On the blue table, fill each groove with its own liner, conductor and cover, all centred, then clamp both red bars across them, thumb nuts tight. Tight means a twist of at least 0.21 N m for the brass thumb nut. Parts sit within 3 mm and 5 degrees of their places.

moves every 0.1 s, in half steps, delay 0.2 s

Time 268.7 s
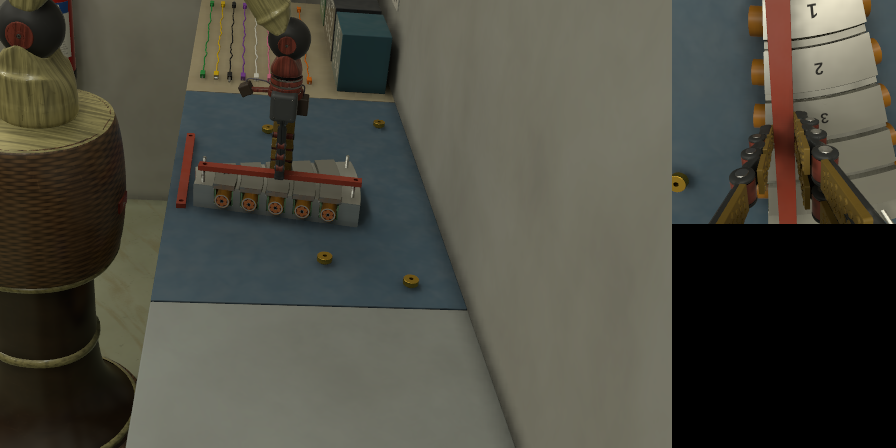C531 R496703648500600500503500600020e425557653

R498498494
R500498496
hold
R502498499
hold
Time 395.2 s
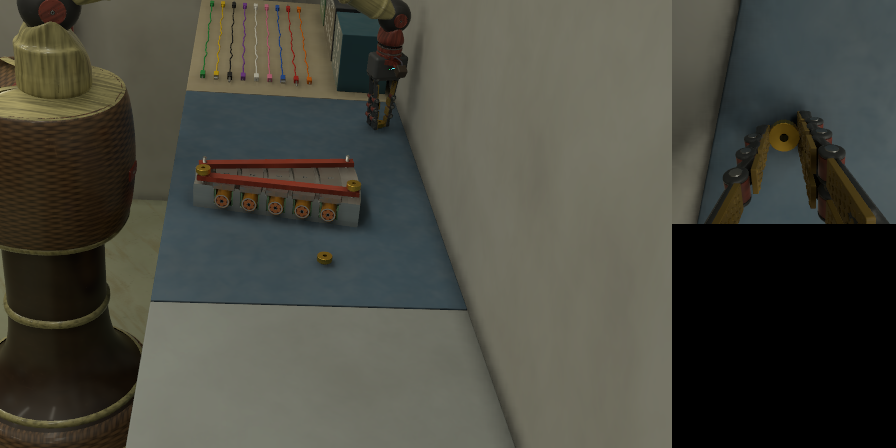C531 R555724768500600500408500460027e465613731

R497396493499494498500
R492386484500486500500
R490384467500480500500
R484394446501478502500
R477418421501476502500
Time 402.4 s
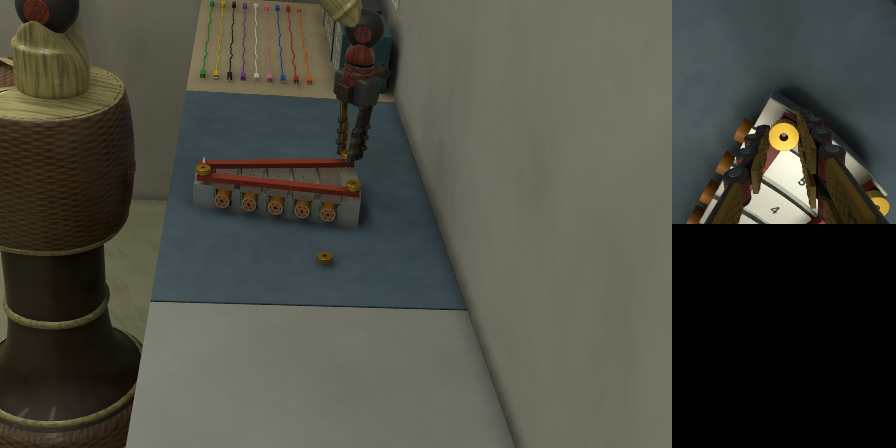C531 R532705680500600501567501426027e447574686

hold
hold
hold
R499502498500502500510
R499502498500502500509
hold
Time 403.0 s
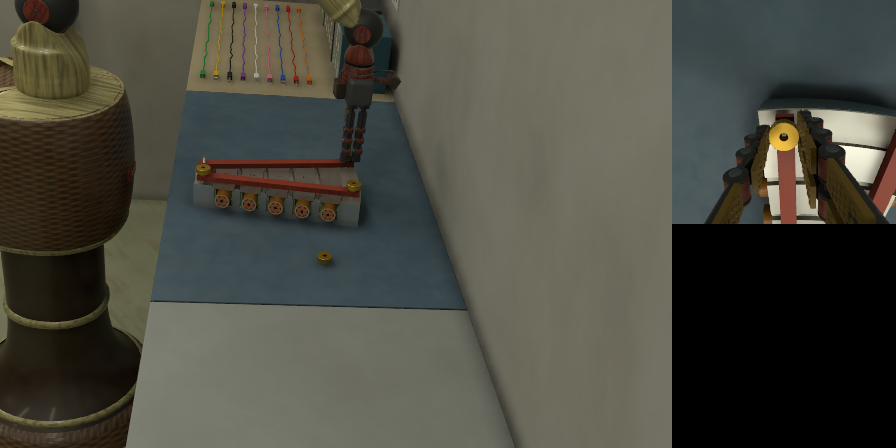C531 R532705680500600501522501402027e447574685

R499502498499500498500
hold
hold
R495494498500476500500
R497496499500432500500
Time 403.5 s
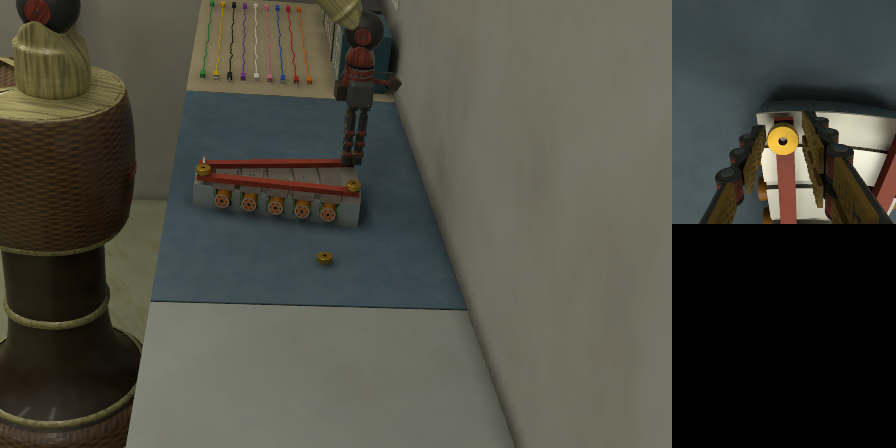C531 R533706679500600501521501402037e447574686

R499496498500398500500
R497496499502386499500
R497496499502386499500
R497498499501384497500
R497498499499384498500
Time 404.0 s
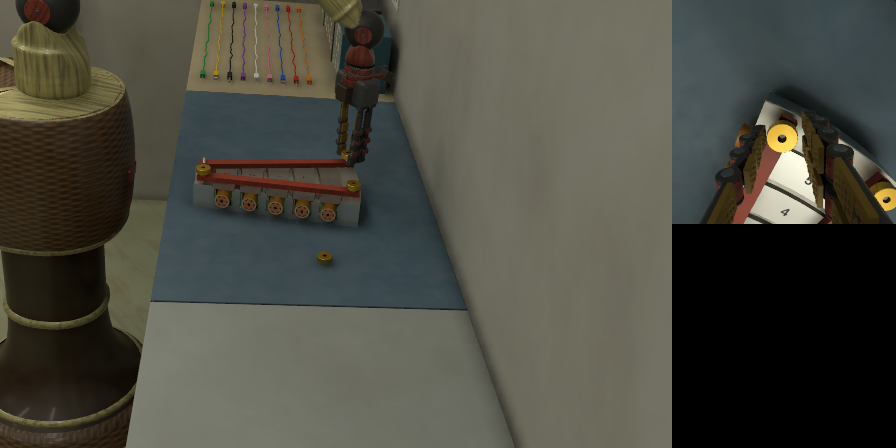C531 R532705679500600500573501431037e447575686

R497496499500384500500
R497496499500384500500
R497496499502384499500
R497498499502386499500
R497496499502386499500
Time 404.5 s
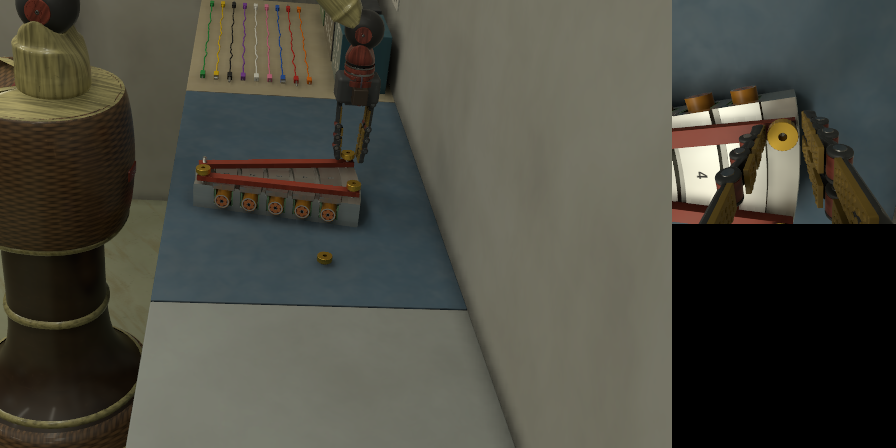C531 R532705679500600500597500525037e447575686

R497496499500384500500
R497496499499384498500
R497496499499384498500
R497498499502386499500
R499498498502384499500
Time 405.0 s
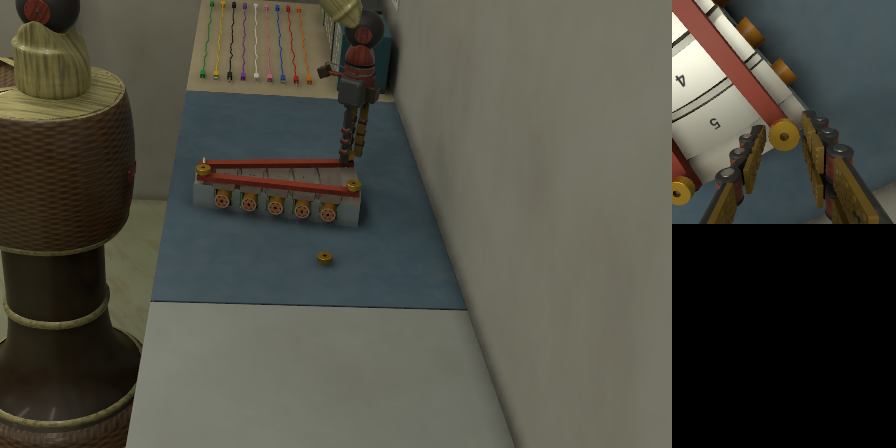C531 R532705679500600499529501596037e447574686

R499498498500384500500
R497496499499384498500
R497496499501386497500
R497496499502386499500
R497496499500384500500
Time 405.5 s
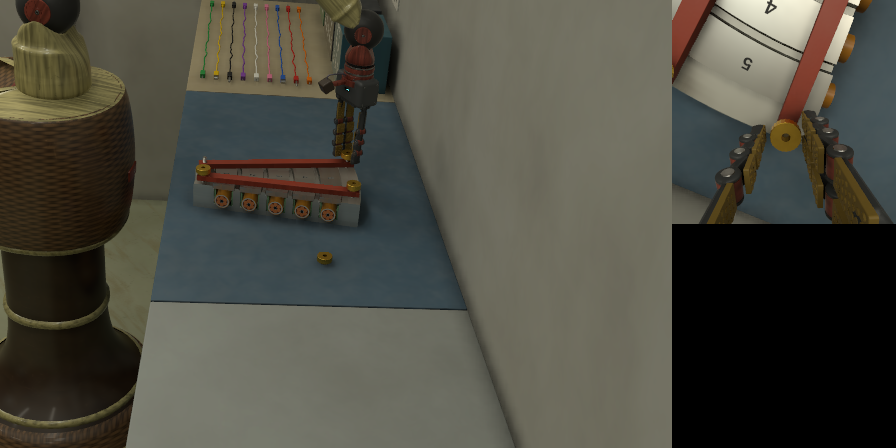C531 R532706679500600499434501575037e447574686

R497496499500384500500
R497498499499384498500
R497498499501384497500
R497496499502384499500
R497496499502386499483
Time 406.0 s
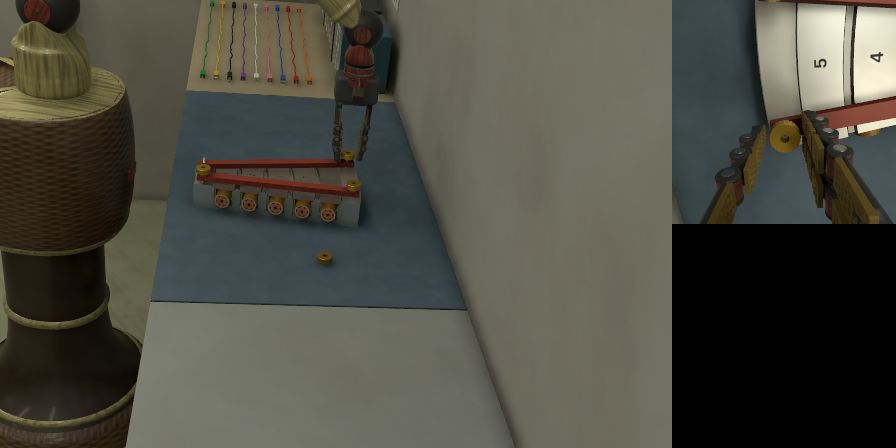C531 R532705679500600500401500484037e447574686

R499496498500386500500
R497498499499408498500
R497496499500452500500
R497496499500486500500
hold
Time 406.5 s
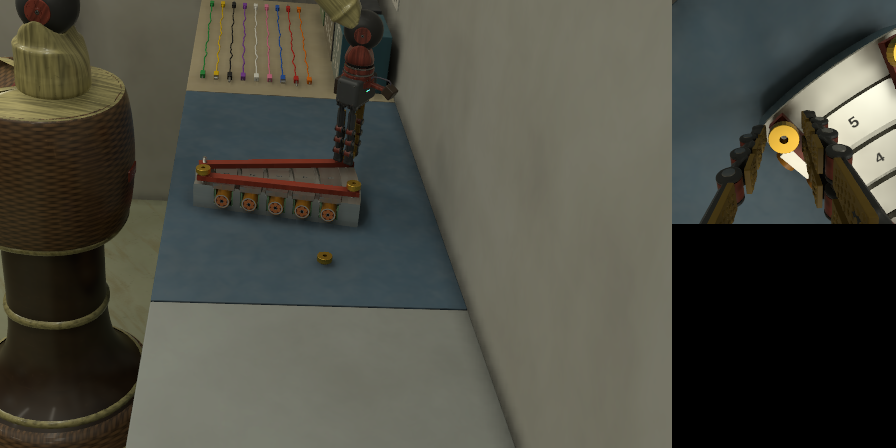C531 R532706679501600500461500408030e447574686

hold
hold
R497496497500500500490
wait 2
R497496497500546500500
R497496497500590500500
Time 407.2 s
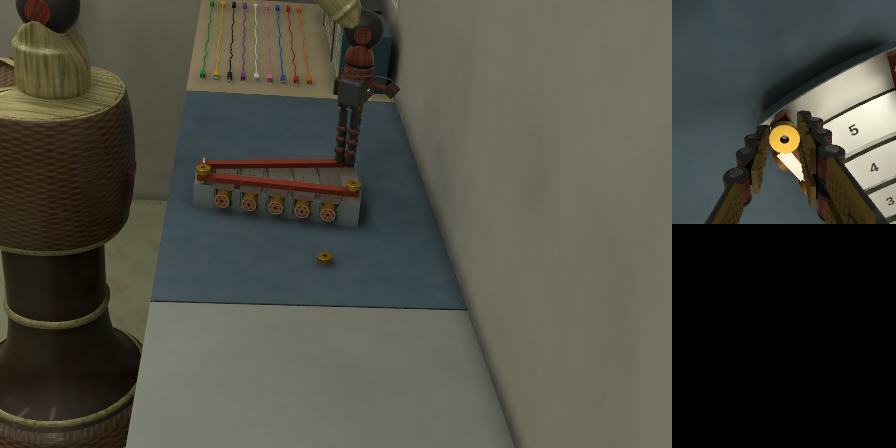C531 R532706680500600500462500407027e447574686

R497496497500614500500
R497496499500616500500
R497496499500616500500
R497496499500616500500
R497496499500616500500
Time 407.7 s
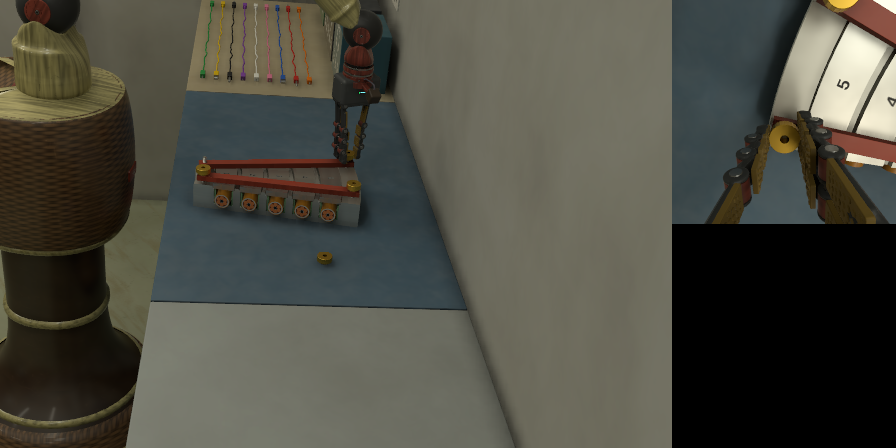C531 R532706679501600500407501463027e447574686

R499496498499616503500
R500496500501616502500
R500496500500616500500
R500494500500616500500
R500494500500614500500
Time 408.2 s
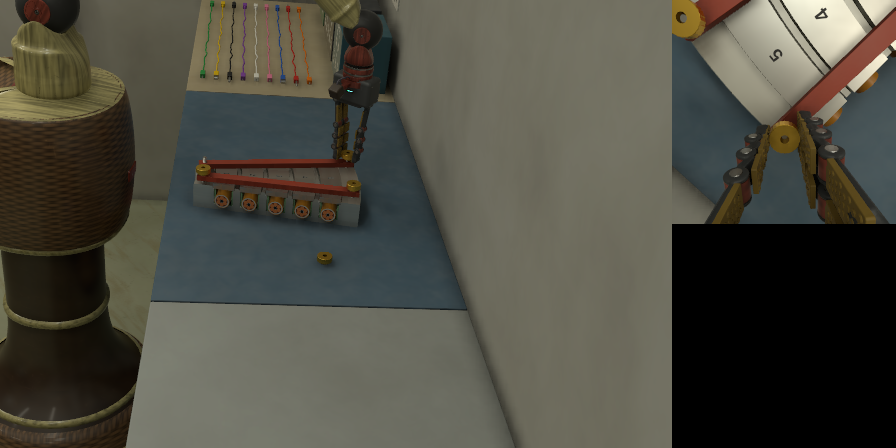C531 R532706679500600499420500560027e447574686

R502494499500614500500
R502494499500616500500
R502494499500616500500
R502494499499616498500
R501494497499616498500
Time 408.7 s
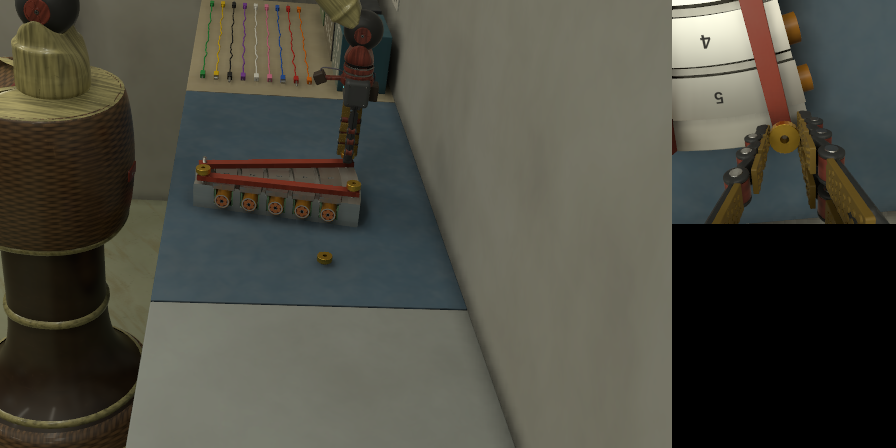C531 R532706679499600500508500600027e447575686

R501494497498616501500
R501494497498616501500
R501494497498616501500
R501494497497616499500
R500494496497616499500
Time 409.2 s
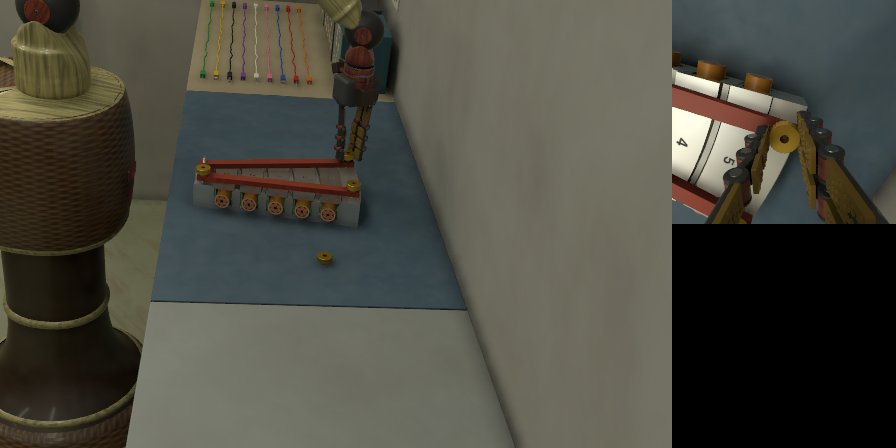C531 R532706680499600500589501546027e448575686

R500494496498616501500
R500494496500616500500
R500494496498616501500
R500494496498616501510
R499494496498616501509
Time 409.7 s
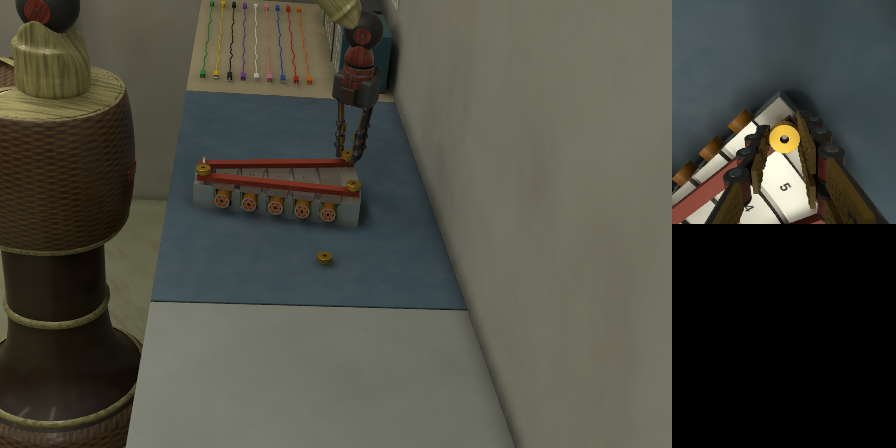C531 R532706680500600501586501449027e447575686

R499494496500608500500
R499494496500570500500
R497496497500528500500
hold
hold
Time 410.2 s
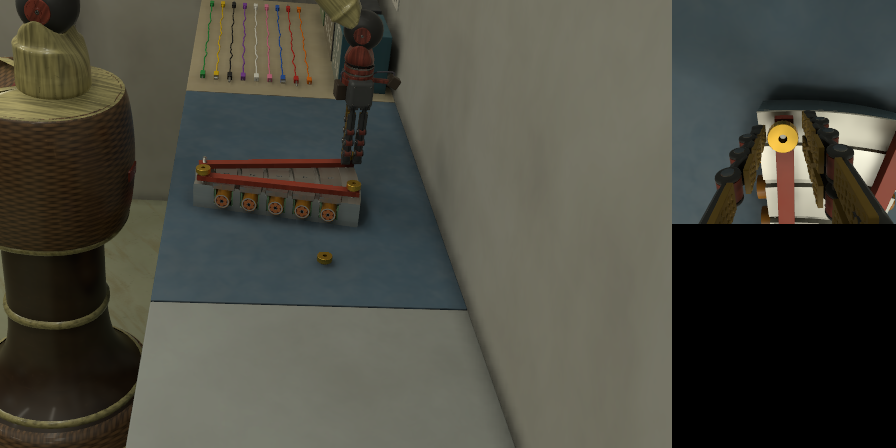C531 R532705679500600501521501402036e447574685

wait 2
R497498499500456500500
R497496499500410500500
R497496499500386500500
R497496499502384499500
R497498499502384499500
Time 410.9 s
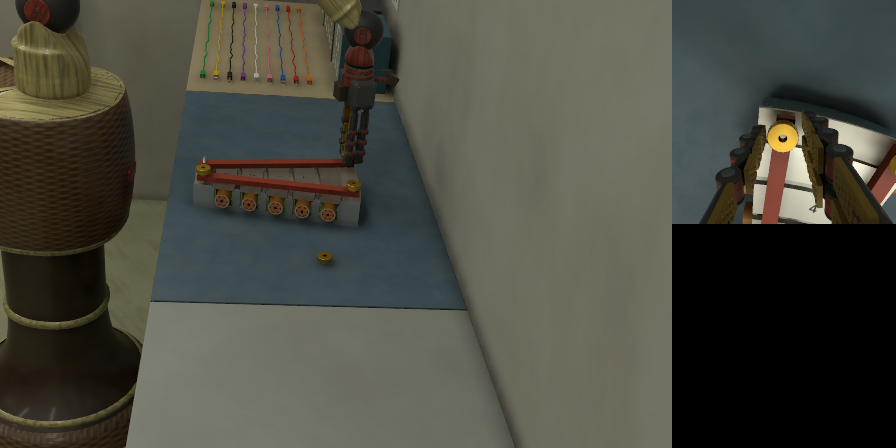C531 R532706679500600500548500412036e447575686

R497496499501384497500
R497496499499384498500
R497496499500384500500
R497498499500384500500
R499498498502384499500
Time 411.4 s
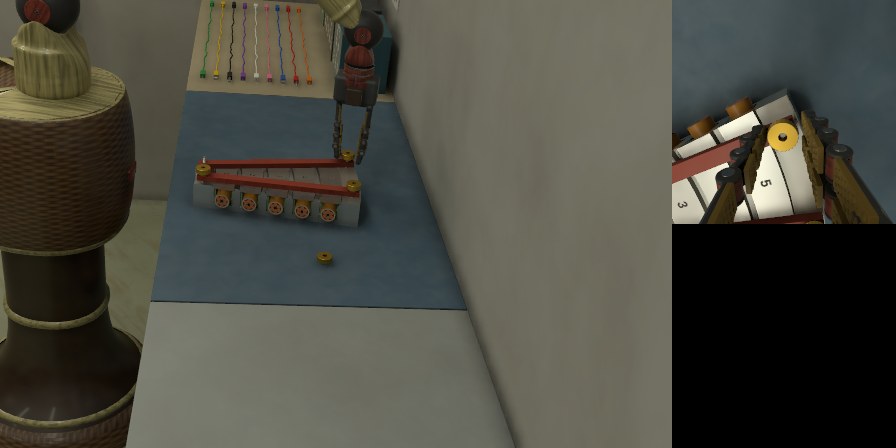C531 R532705679500600500600500495036e447574686

R497496499502384499500
R497496499502384499500
R497496499500384500500
R497496499499386498500
R497496499499386498500
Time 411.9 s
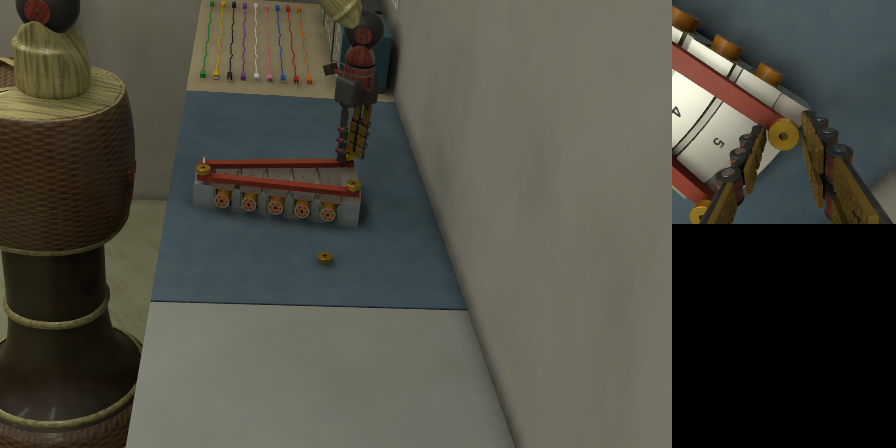C531 R532706679500600500556500583036e447575686

R497496499502384499500
R497498499500384500500
R499498498500384500500
R497496499500384500500
R497496499502384499500
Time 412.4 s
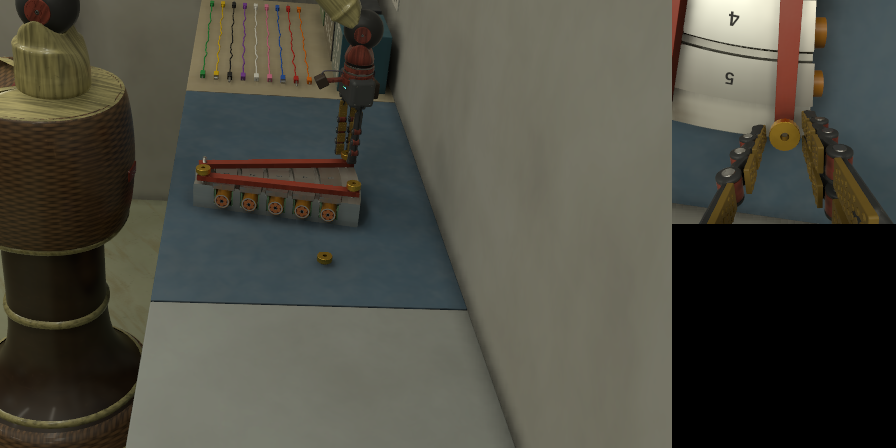C531 R532705679500600499460501591036e447575686

R497496499502384499500
R497496499501384497500
R499496498501384497500
R497496499500386500500
R497498499500386500500
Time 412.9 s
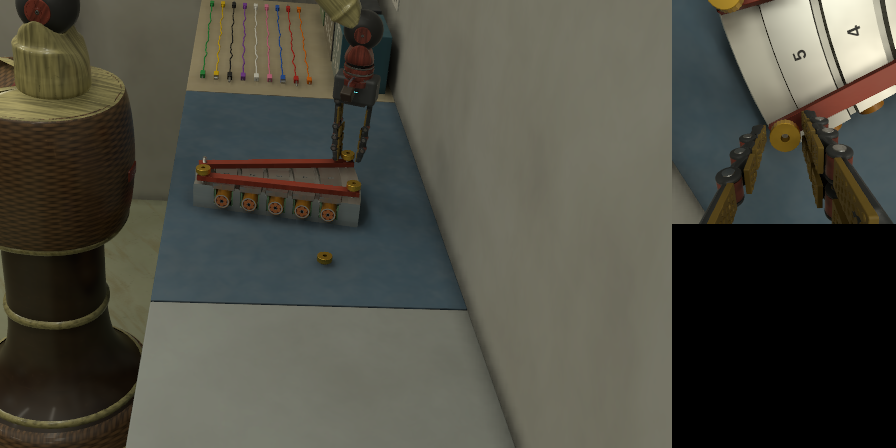C531 R532705679500600500401500513036e447574686

R497498499501384497483
R497498499501384497500
R497496499500392500500
R497496499500430500500
R497496499500470500500
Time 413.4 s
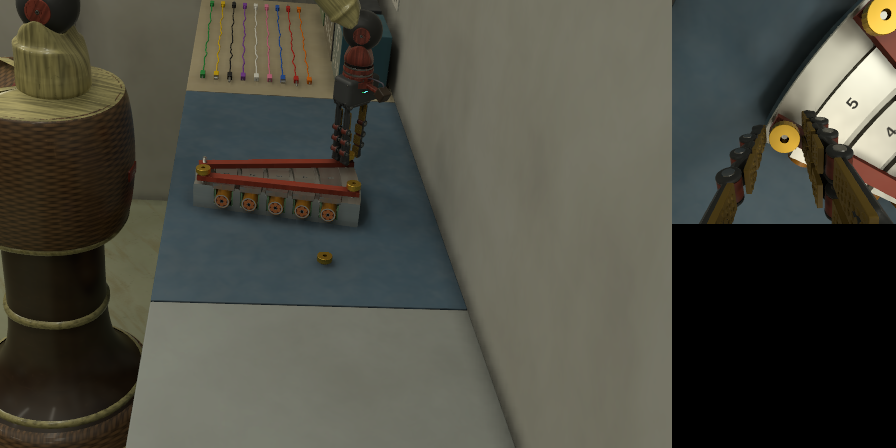C531 R532706679501600500436501423036e447574686

hold
hold
hold
hold
hold
hold
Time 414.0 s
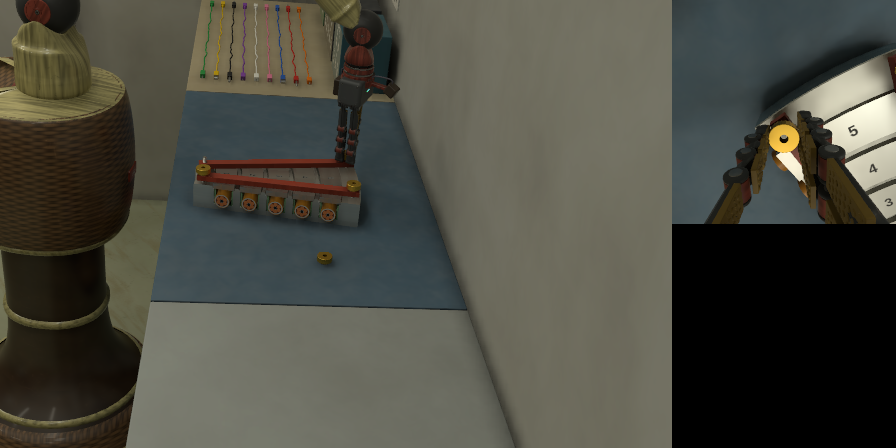C531 R532706679500600500463500407027e447574686

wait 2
R497494497500546500500
R497494497500590500500
R497494497500614500500
R497494499500616500500
R497494499500616500500
R497494499501616502500
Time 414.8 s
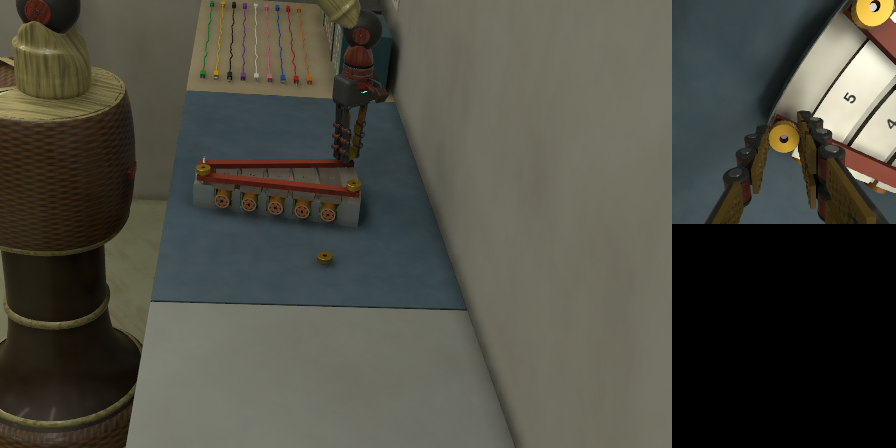C531 R532706679501600500417501444027e447574686

R497494499501616502500
R497494499499616503500
R499494498498616501500
R499494498500616500500
R499494498500616500500
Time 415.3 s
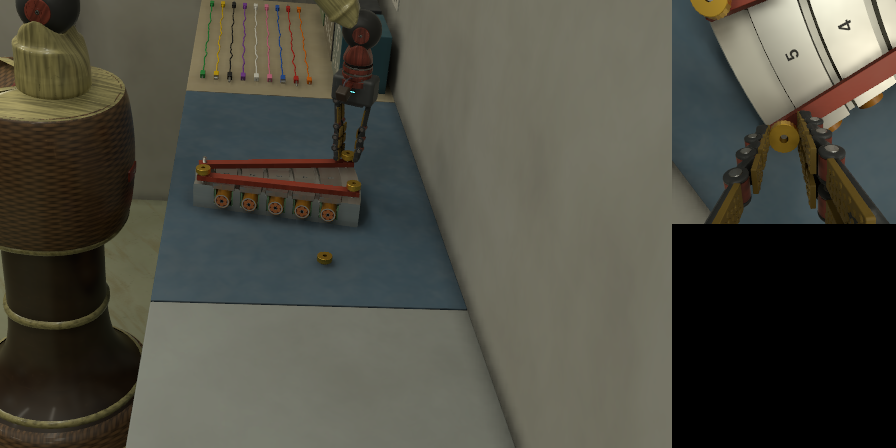C531 R532706679500600499413501550027e447574686

R499494498500616500500
R499494498500616500500
R499494498500616500500
R501494497500616500500
R501494497500616500500
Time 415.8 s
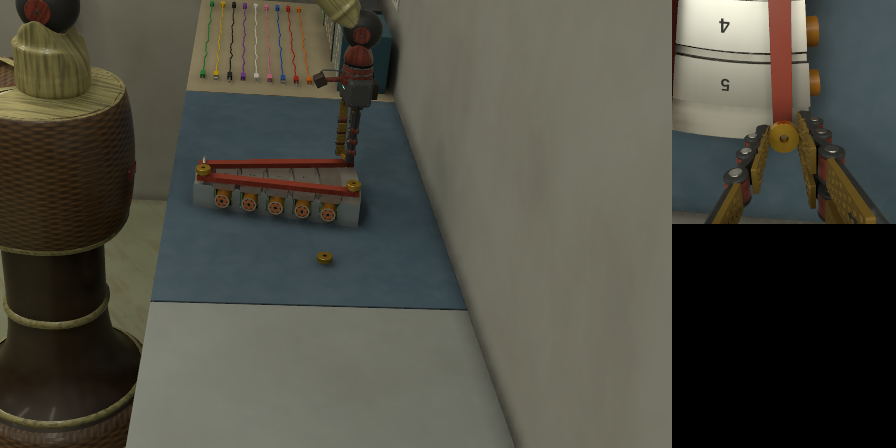C531 R532706680500600499487501599027e447574686

R500494496500616500500
R500494496500616500500
R500494496498616501500
R499494496498616501500
R499492496498616501500
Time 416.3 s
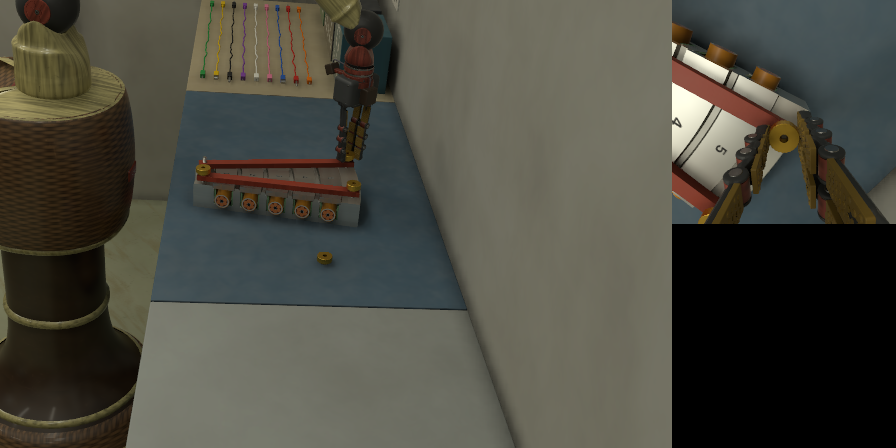C531 R532706680499600500577500563027e447575686

R499492496498616501500
R498492494498616501500
R498492494498616501500
R498492494498616501500
R496492495498616501510
